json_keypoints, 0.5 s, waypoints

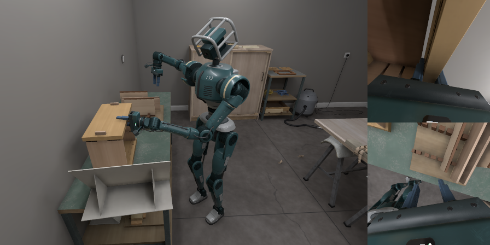R 248 -430 334, 14 1 -99, 1 -100 -1, 48. L 662 -66 296, 72 -70 1, 0 1 100, 22. Base. Camera 901 969 840, -48 -73 -49, -84 55 0
{"right": {"points": [230.9, -430.8, 453.2, 247.5, -395.9, 334.6, 248.3, -463.9, 334.2]}, "left": {"points": [576.3, 18.2, 295.3, 662.2, -65.4, 316.9, 662.1, -65.8, 274.9]}, "base": [0.0, 0.0, 0.000]}

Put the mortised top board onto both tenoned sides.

{"right": {"points": [229.8, -430.6, 453.5, 246.5, -395.7, 334.9, 247.3, -463.7, 334.6]}, "left": {"points": [575.3, 19.1, 280.8, 661.2, -64.3, 310.0, 661.1, -65.0, 253.1]}}
